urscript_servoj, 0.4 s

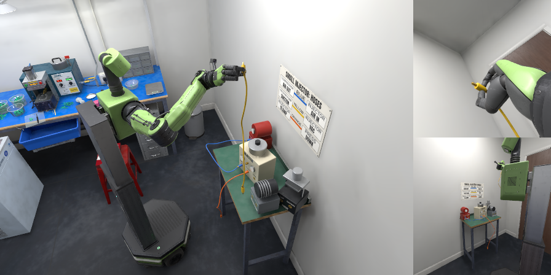R joints 26 110 111 -95 127, 361 -615 1675, 61 -79 6, -64 -45 62, 2, tips 18 33 106, 19 56 107, 6 45 63, -10 43 56. Torso joints 826. Base. Camera -265 -1254 2131, 42 63 -65, 79 -60 -7
servoj([0.4577, 1.9269, 1.9308, -1.6528, 2.2210])
rq_move(249)
set_thumb([0.018, 0.033, 0.106])
set_index([0.019, 0.056, 0.107])
set_middle([0.006, 0.045, 0.063])
set_ring([-0.010, 0.043, 0.056])
set_torso([0.826])
set_base([0.000, 0.000, 0.0000])

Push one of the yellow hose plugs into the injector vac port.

servoj([0.4649, 1.9087, 1.9405, -1.6506, 2.1978])
rq_move(255)
set_thumb([0.019, 0.055, 0.094])
set_index([0.024, 0.034, 0.088])
set_ring([-0.010, 0.042, 0.057])
set_base([0.000, 0.000, -0.0002])
